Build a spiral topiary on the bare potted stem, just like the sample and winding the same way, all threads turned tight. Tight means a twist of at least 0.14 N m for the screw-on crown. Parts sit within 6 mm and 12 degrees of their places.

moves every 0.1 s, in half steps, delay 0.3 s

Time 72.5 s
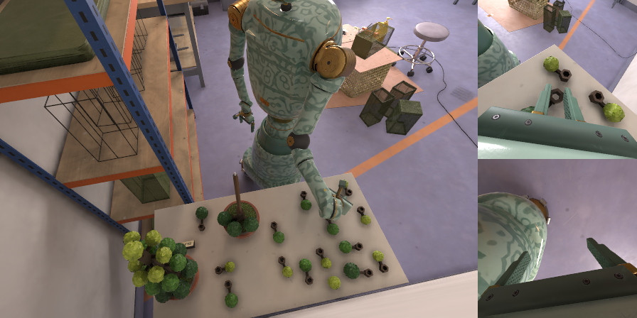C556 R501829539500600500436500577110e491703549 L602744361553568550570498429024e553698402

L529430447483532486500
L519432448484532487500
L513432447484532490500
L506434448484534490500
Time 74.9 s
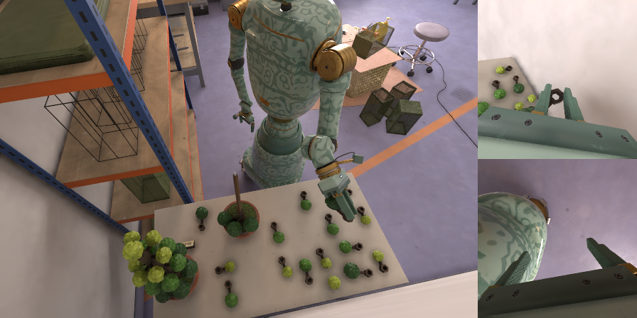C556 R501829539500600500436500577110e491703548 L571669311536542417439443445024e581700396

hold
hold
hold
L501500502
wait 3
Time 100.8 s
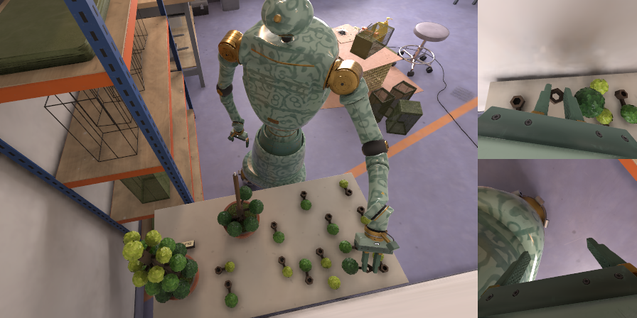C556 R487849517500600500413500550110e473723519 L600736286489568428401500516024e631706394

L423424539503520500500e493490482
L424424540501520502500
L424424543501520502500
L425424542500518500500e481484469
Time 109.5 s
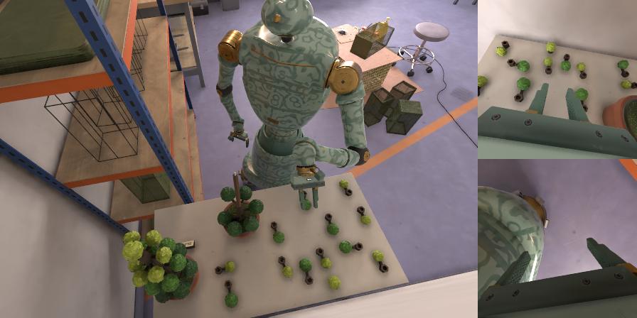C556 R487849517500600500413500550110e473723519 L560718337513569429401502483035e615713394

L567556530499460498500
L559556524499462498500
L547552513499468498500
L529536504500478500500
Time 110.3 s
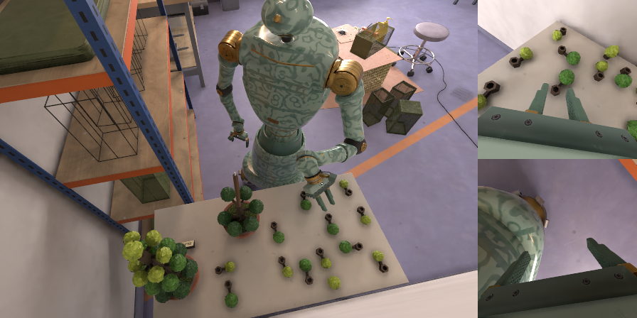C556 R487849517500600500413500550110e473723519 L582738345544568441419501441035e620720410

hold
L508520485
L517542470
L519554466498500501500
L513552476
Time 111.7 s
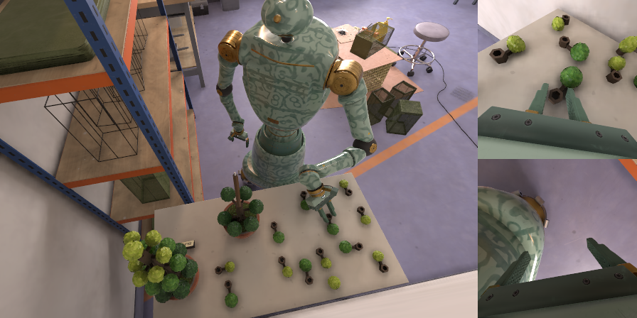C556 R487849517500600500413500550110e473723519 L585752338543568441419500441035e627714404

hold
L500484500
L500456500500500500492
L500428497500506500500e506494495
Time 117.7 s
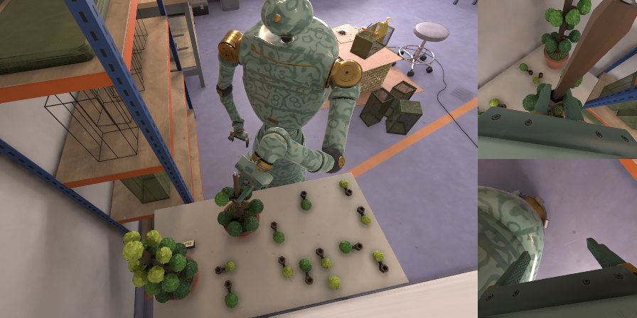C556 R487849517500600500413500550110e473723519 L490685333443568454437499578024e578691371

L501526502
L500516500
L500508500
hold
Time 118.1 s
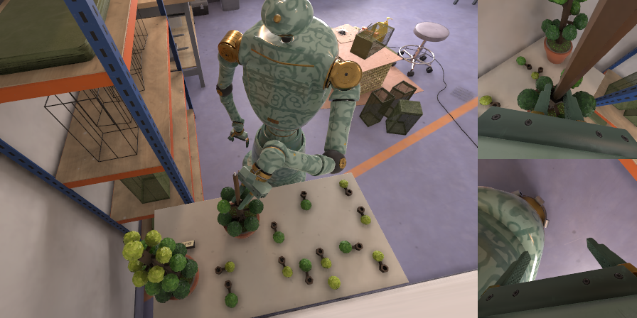C556 R487849517500600500413500550110e473723519 L490697333443568454437499578024e582697374

hold
L500506500502500499511
hold
L500504500
hold
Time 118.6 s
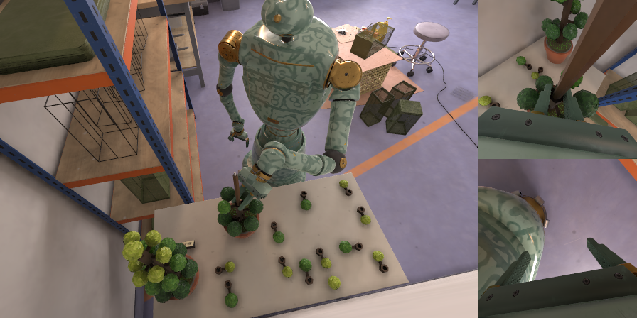C556 R487849517500600500413500550110e473723519 L490697333443567454437500578032e582697374

L506486508
L519466516
L536456527500496500500e513498497
L554464536500490500500e523506502
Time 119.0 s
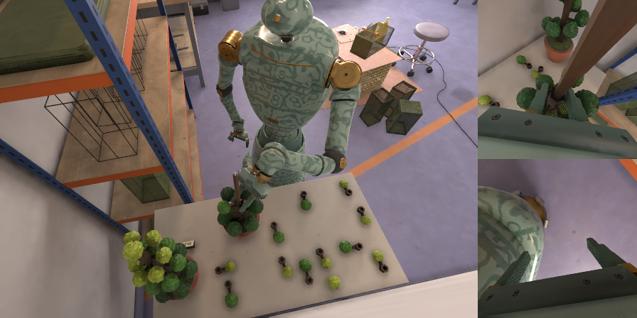C556 R487849517500600500413500550110e473723519 L490697334443568454437500578035e582697374

L566490538500482500500e535520510
L573526538502476499500e543534524
L575554533502470499500
L571570529502468499500
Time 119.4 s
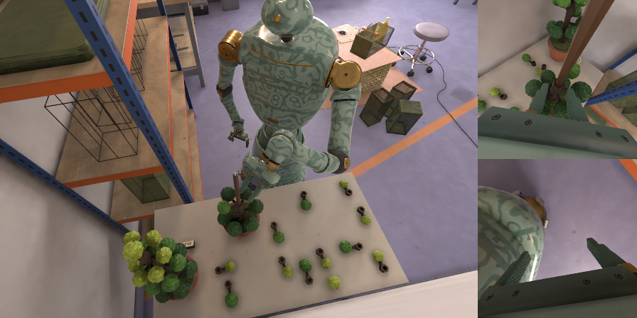C556 R487849517500600500413500550110e473723519 L499690339445567451433500575035e585697374

L564580520502468499500
L555590509500468497500
L547594497500468497500
L541594489500468497500
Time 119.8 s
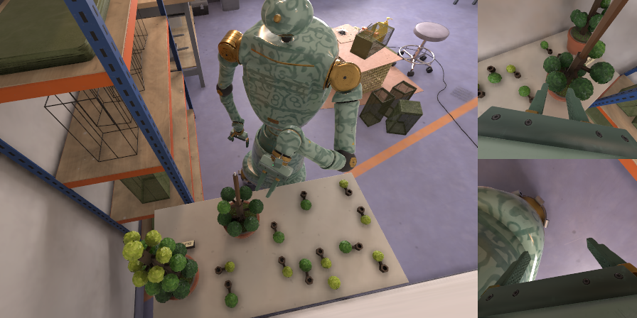C556 R487849517500600500413500550110e473723519 L516705346458568440417499556035e599708383

L536592483500470497500
L529588478499472498500
L519576476500478500500
L509560479500486500500
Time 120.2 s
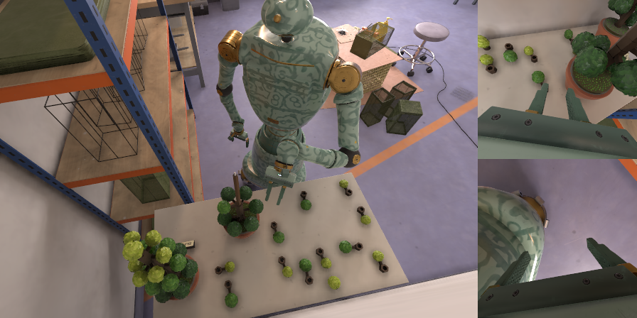C556 R487849517500600500413500550110e473723519 L525725344474569432406500535035e606713391

L504538486500492500500
L500516494
hold
L500498500
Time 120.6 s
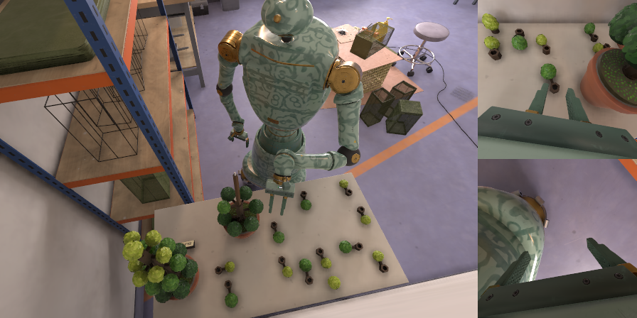C556 R487849517500600500413500550110e473723519 L527738339483569429403500524035e606714393

hold
L498508491
L494526474
L492542465
L493548467500502500500
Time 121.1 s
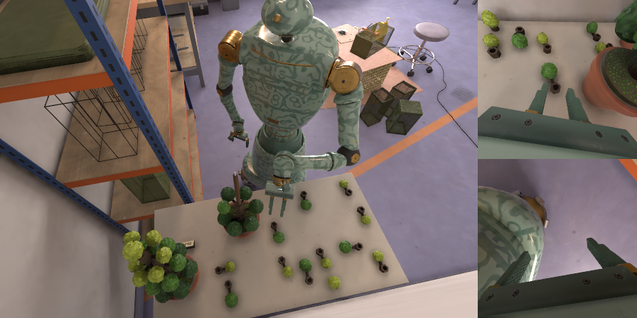C556 R487849517500600500413500550110e473723519 L527739339483569429403500524035e606714393

L493542477
L498532488
L500522497
hold
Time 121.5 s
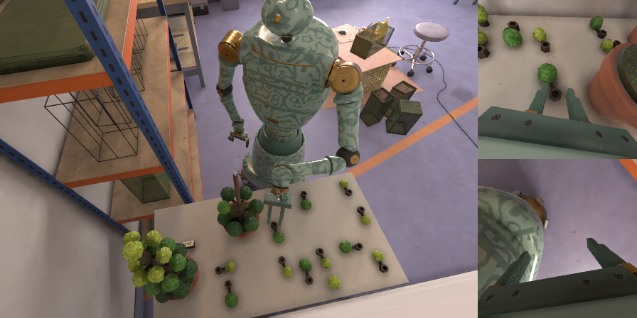C556 R487849517500600500413500550110e473723519 L525749332483569429403500524035e605713390

hold
hold
L500498500500500500483
hold
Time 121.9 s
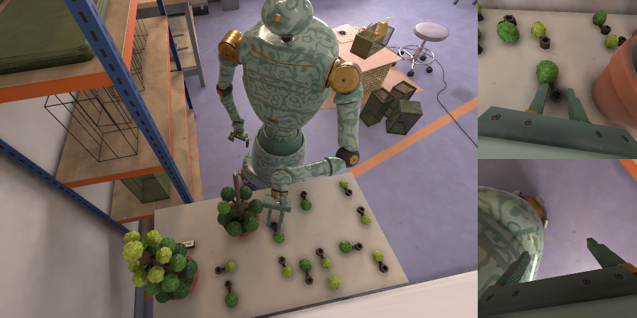C556 R487849517500600500413500550110e473723519 L525752331483569429403500524035e605713390

hold
hold
L498484501500500500492
L498454501
L500424500500504500500
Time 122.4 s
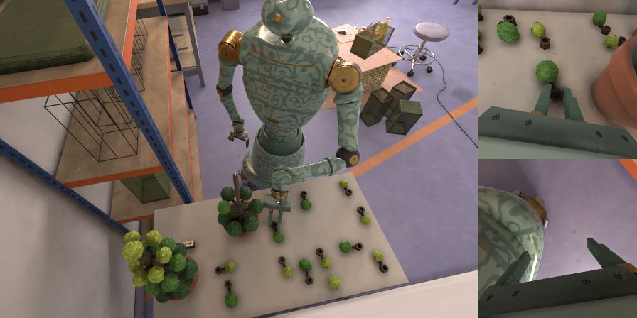C556 R487849517500600500413500550110e473723519 L525752331483569429403500524024e604713390

L500402497500510500500
L500392494498514501500
L499390493500516503500e505478475
L496390493500518503500
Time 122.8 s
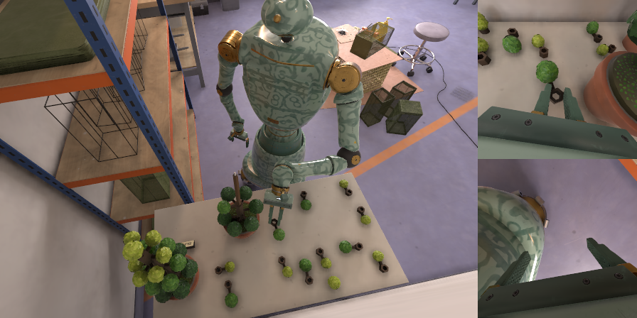C556 R487849517500600500413500550110e473723519 L525737331480569430404500528024e606711387

L495390494501518502500
L493390495501518502500
L490390498500518503500
L486390502500518503500
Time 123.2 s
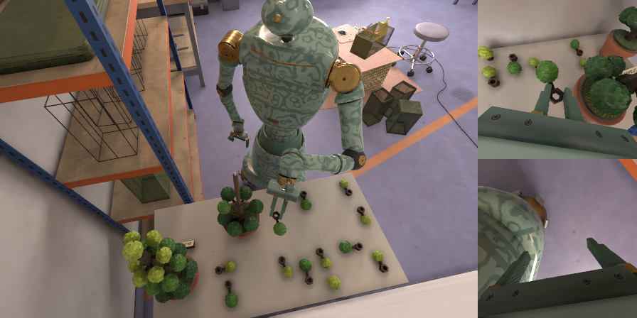C556 R487849517500600500413500550110e473723519 L524713330470568433408499540024e606705381

L481392505501518502500
L475392508500518500500e459452461
L472394510498518501500e453448463
L468394514500518500500e453438463
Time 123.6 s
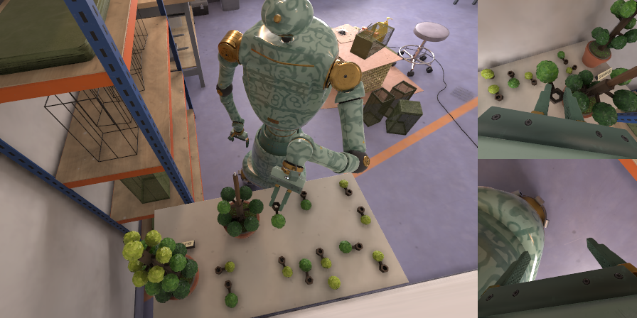C556 R487849517500600500413500550110e473723519 L521690330460568438415497552024e601695372

L466396516499518498500
L462398517499518498500
L460398518499518498500
L456400519499518498500e449424483
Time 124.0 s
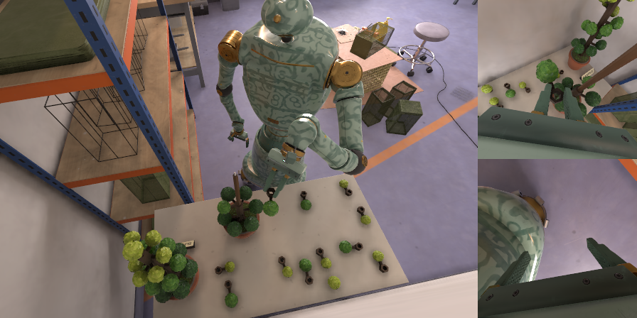C556 R487849517500600500413500550110e473723519 L516670332454568443422498562024e594686366

L456406519500518500500e447430490
L459418516498514501500
L466436513498510501500
L479458510498506501500
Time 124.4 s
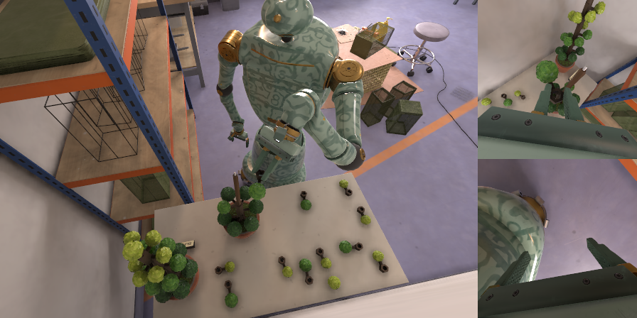C556 R487849517500600500413500550110e474723519 L507648336448568449430500572024e584668360

L491482505500504500500
hold
hold
hold
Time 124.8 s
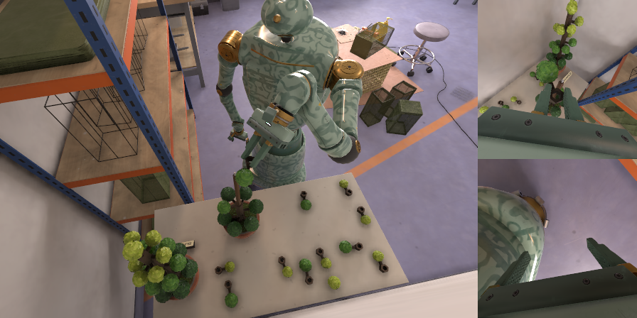C556 R487849517500600500413500550110e473723519 L501636339444568453436500577024e575656360

L486500493
L472502485
L467504483
L472504485
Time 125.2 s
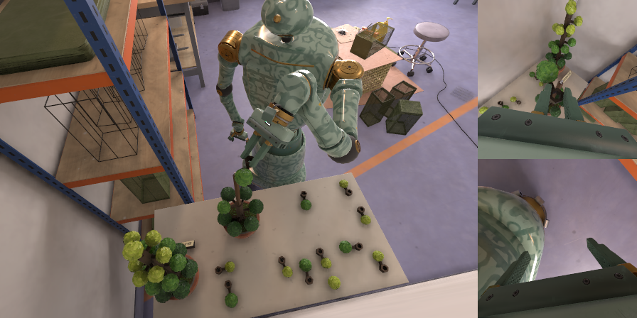C556 R487849517500600500413500550110e473723519 L500636338444568453436500577024e575656360

L474502488
L475504489
L482508491
L491512495e490516506
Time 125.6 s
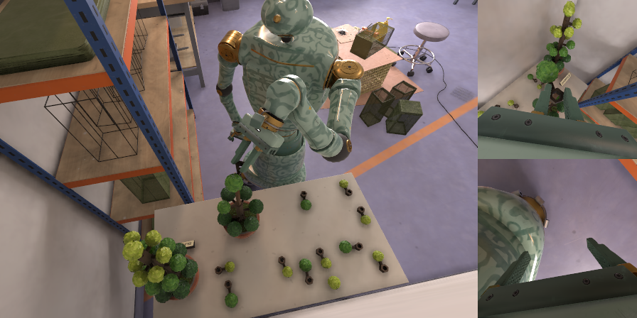C556 R487849517500600500413500550110e473723519 L493637335444569453436500577024e570657362

L497518497
L500522500
L500524500
L501526502
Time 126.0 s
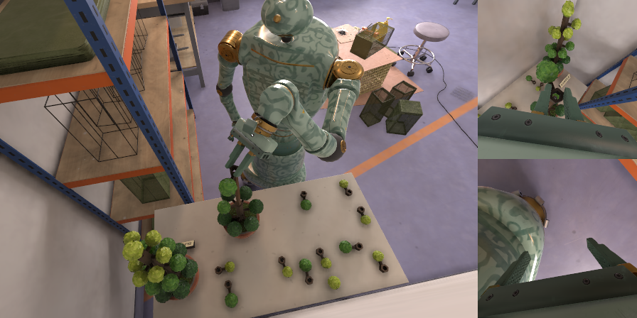C556 R487849517500600500413500550110e473723519 L490640333444568453436500577024e566659363

L501536502
L500548500
L500564500
L500578500
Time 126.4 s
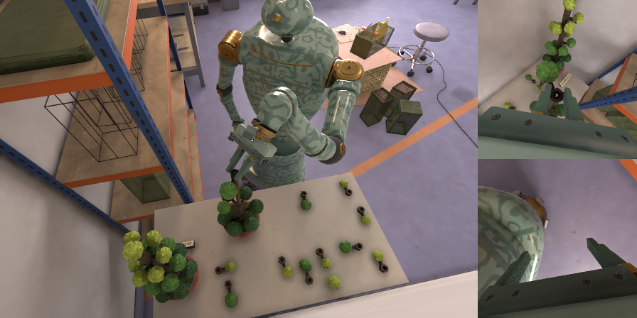C556 R487849517500600500413500550110e473723519 L490646333444568453436500577024e568664364

L500586500e517568517
L500586500
L500586500
L500586500
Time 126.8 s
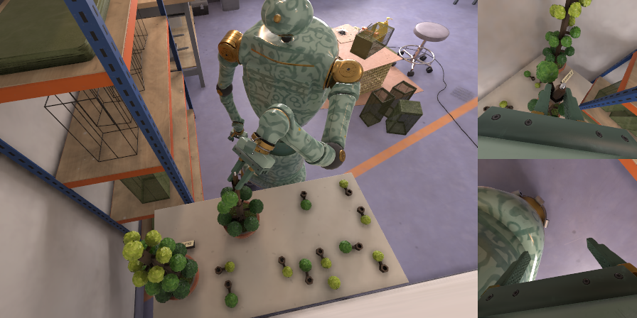C556 R487849517500600500413500550110e473723519 L490662333444568453436500577024e571677366

L500586500
L500582500e522550523
L500566500
L500544500
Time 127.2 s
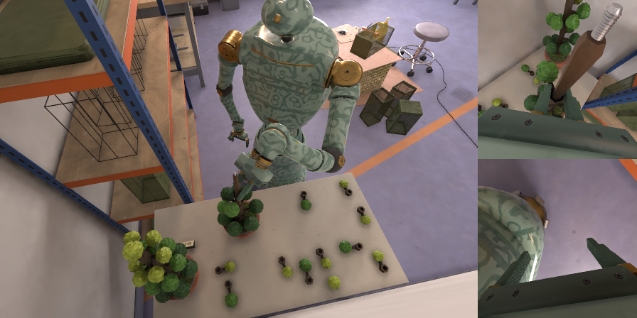C556 R487849517500600500413500550110e473723519 L490681333444568453436500577024e577688370

L500526500
L500516500
hold
hold
